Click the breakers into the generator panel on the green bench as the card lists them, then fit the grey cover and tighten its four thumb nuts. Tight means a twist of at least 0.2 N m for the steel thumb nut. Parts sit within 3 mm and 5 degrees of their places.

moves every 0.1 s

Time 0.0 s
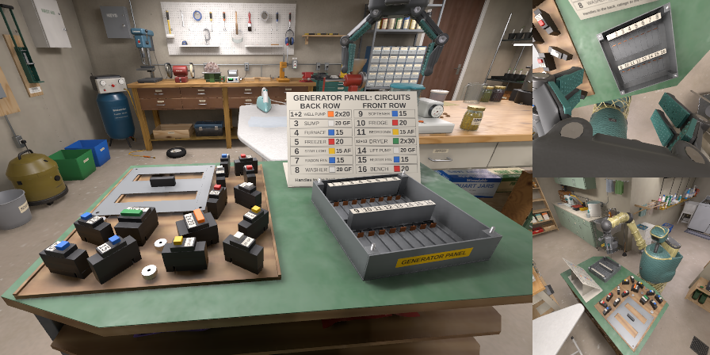C528 R550510368500600500590500455112e598473259 E526527

hold
R499499500
R499496500e500496500
R500492500e500492500
R500489500e500488500
R500486500e500485500
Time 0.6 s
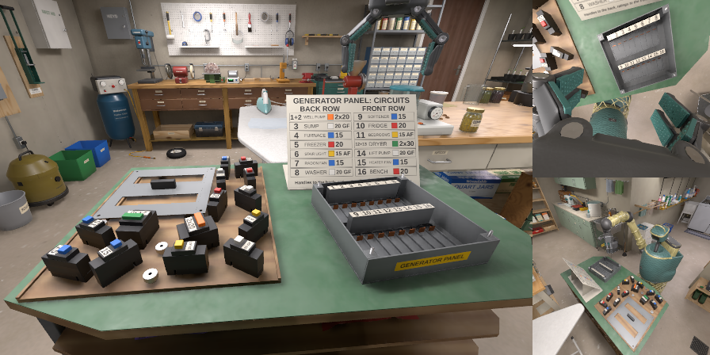C528 R550510368500600500590500455112e598473259 E526527

R499482500e500482500
R499478500e500480500
R500476500e499479500
R500475500e498479500
R500478499e499480500
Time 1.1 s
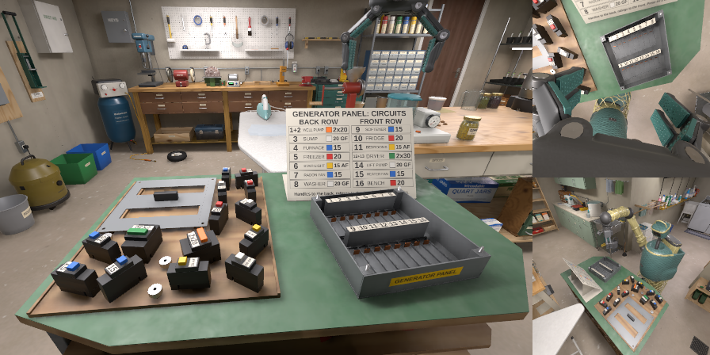C528 R550509368500600500590500455112e597473259 E526527

R499480499e500480500
R500481500e500480500
R500480500e500480500
R499479500e500480500
R499479500e500480500
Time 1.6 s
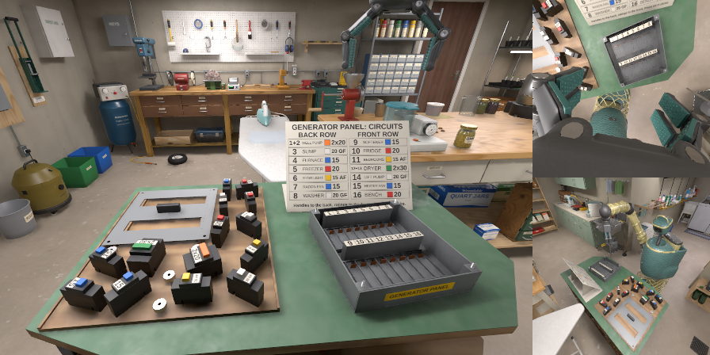C528 R550508368500600500590500455112e597473259 E526527

R500480500e500480500
R500481500e500480500
R500480500e500480500
R500480500e500480500
R499480500e500480500
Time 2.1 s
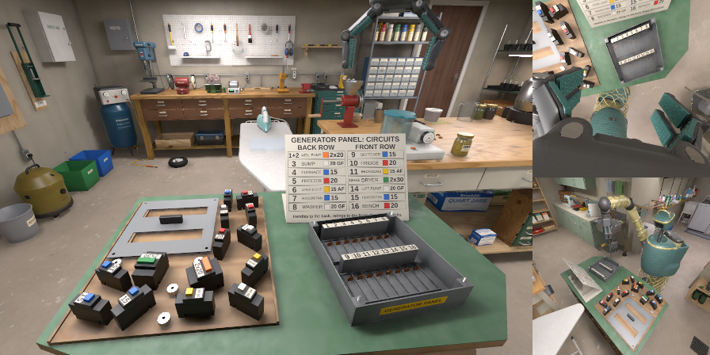C528 R550508368500600500590500455112e597473259 E526527

R499481500e500480500
R500479500e500480500
R500479500e500480500
R500480500e500480500
R499482500e500480500
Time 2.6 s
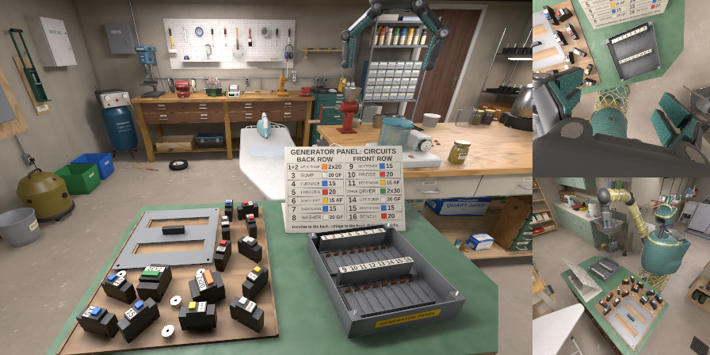C528 R550508368500600500590500455112e597473259 E526527

R499480500e500480500
R500480500e500480500
R500479500e500480500
R500480500e501480500
R500479500e500479500
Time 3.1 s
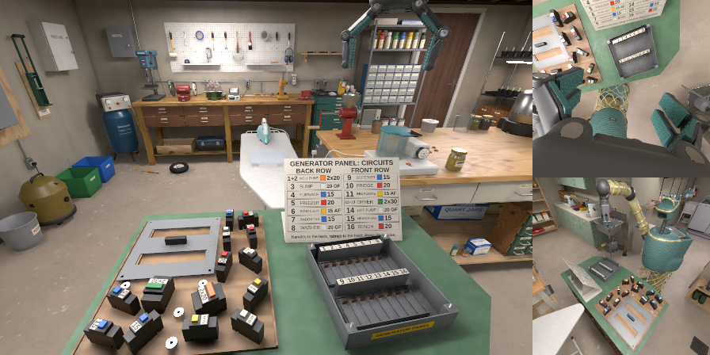C528 R550508368500600500590500455112e597473259 E526527

R499479500e500479500
R499480499e500479500
R500480500e500480500
R500480500e500480500
R500479500e500480500
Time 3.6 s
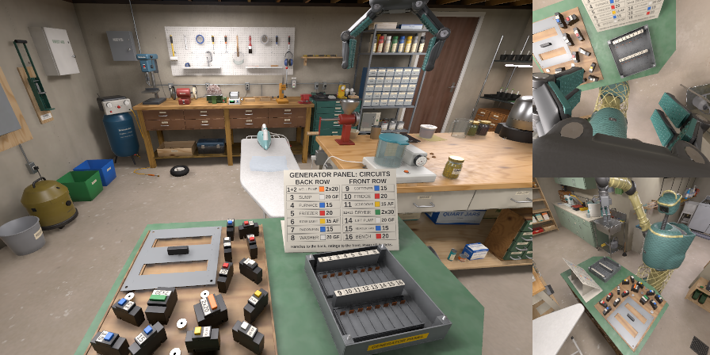C528 R550508368500600500590500455112e597472259 E526527

R499479500e500480500
R499480500e500480500
R500481500e500480500
R500483500e501480500
R500486500e503481500
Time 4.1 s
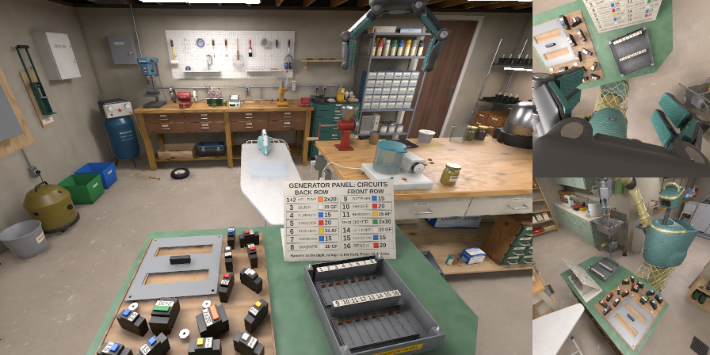C528 R550509368500600500590500455112e597473259 E526527

R499490500e502486500
R499493500e500492500
hold
hold
hold
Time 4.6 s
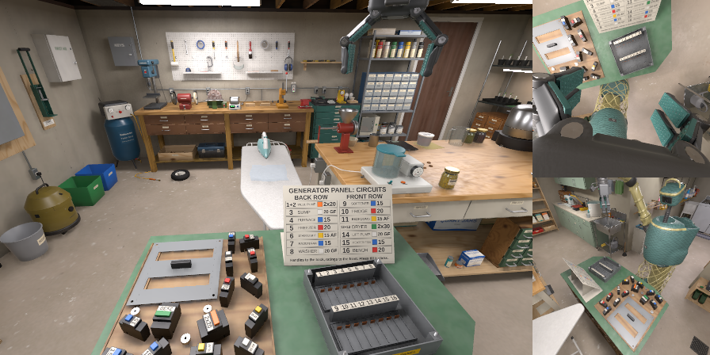C528 R550510368500600500590500455112e598473259 E526527

hold
B499500503
B498500513
B495500528
B492500542
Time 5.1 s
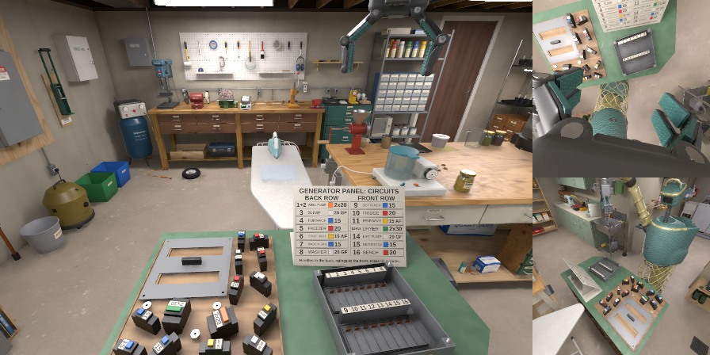C528 R550510368499600500590501455112e598473257 E526527

R496500500 B490500554
R496499500 B488499563
B487499569
B487499570
B487499567
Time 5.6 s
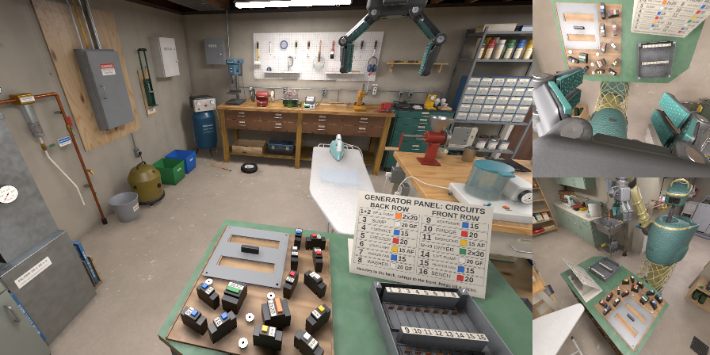C528 R549510368500600500590500455112e599473257 E526527

B488499560
B490499551
B493500539
R502500500 B496500524
hold
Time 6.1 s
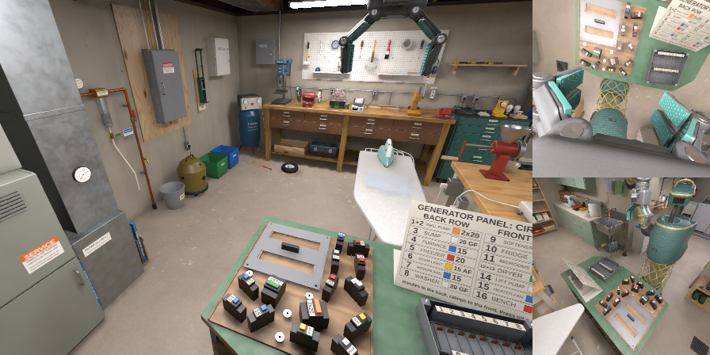C528 R549510368500600500590500455112e598473258 E526527

R503500499
hold
hold
hold
hold
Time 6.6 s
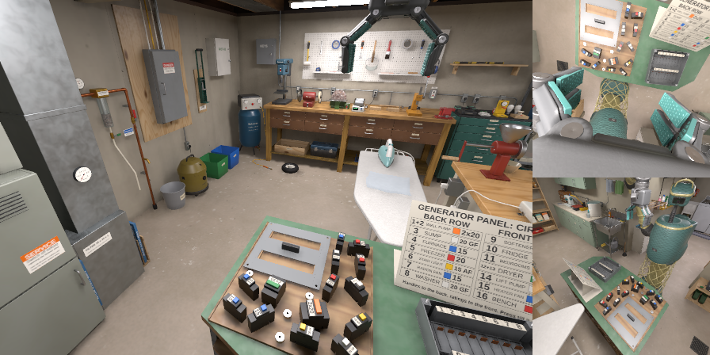C528 R550510368500600500590500455112e598473258 E526527

hold
hold
E490508
E465527
E434550
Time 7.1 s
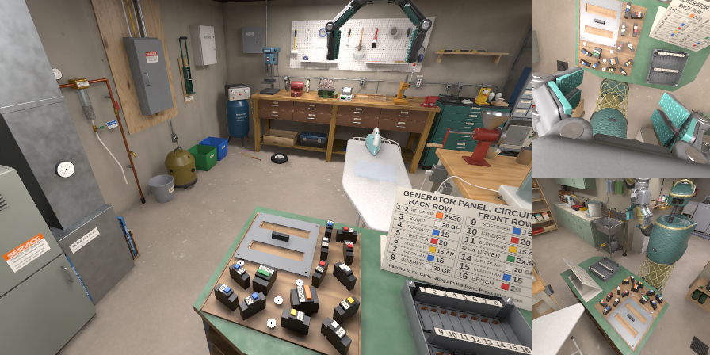C531 R538509371500600500593500463112e595472266 E522531

E411567
E409569
E428554
hold
hold
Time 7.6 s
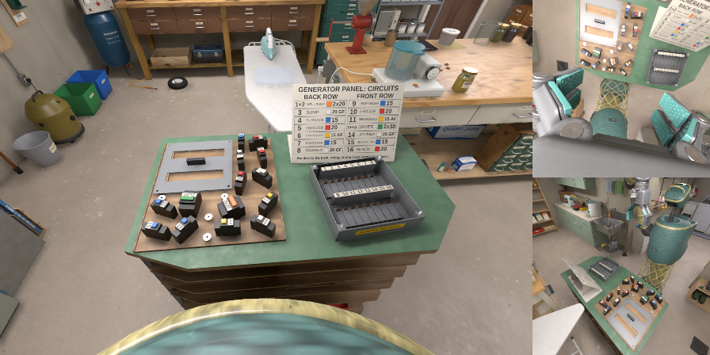C548 R482503378500600500600500500112e574466302 E500548

hold
hold
hold
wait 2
R498502498500498500476
R496505496500495500460
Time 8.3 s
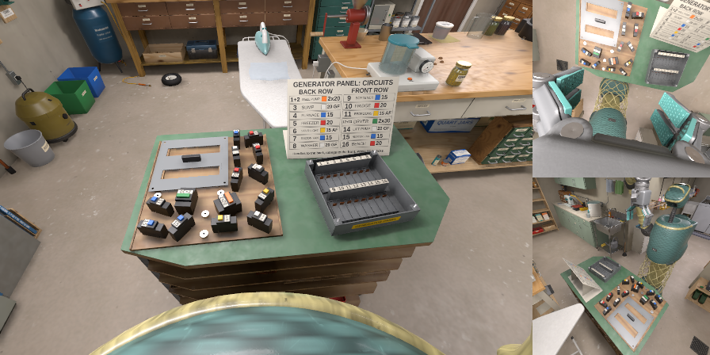C549 R480504377500600500600500504107e573466303 E499548

R493509493500490500460
R489514489500484500460
R486522485500479500480
R484529484500477500500e506509513
R486537487500480500500e507511515
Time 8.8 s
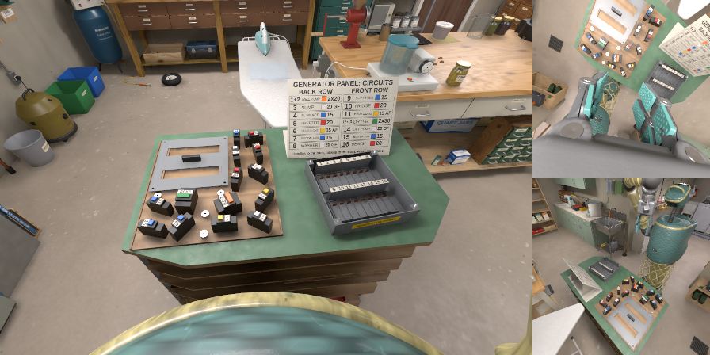C549 R473515370500600500593500538054e575469306 E499548

R490544490500485500500e507511514
R495552494499491500500e507511514
R498559497499496500500e507511515
R499566499e506513517
R499571499e504514518
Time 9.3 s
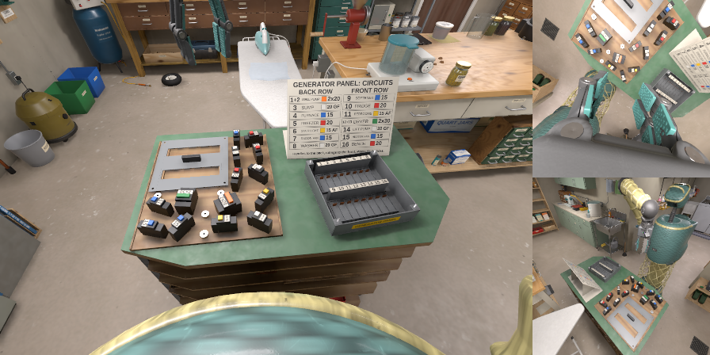C549 R471548368501600500587500548054e578475315 E499548

R500575500e501516519
R500577500e497517521
R500579500e494519523
R500578500e490520524
R500576500e487520524
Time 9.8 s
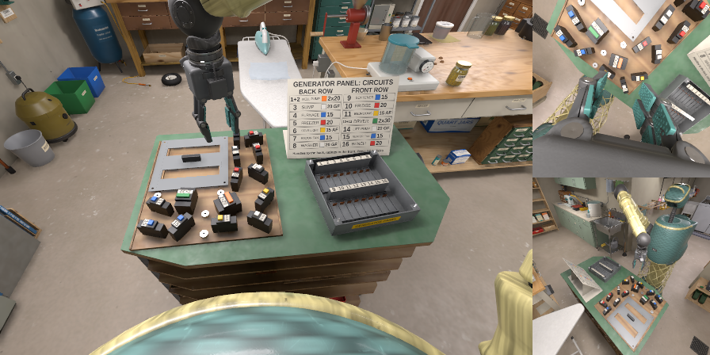C549 R471587368501600499587500548054e575485327 E499548

R500572500e485520524
R500566499e484520522
R500561500e484520520
R500553501e484519518
R500545500e485517515
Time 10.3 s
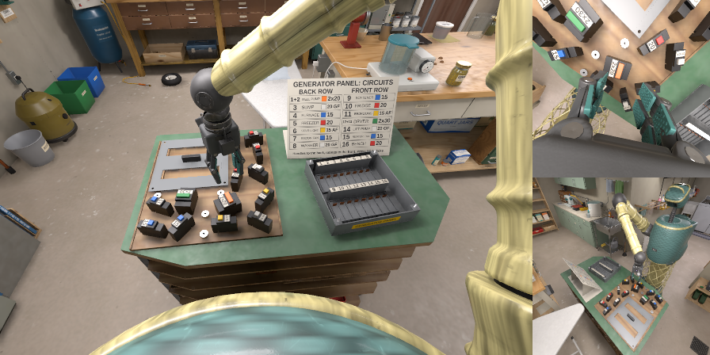C549 R471623368500600499587500548054e565497339 E499548

R500537500e487514512
R500530500e489511510
R500522500
R500516500
R500510500
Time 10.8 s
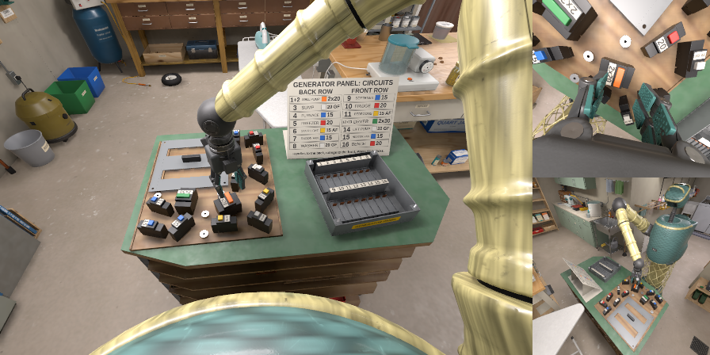C549 R471640368501600500588500548054e559503344 E499548

R500505500
hold
hold
hold
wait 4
R494510499
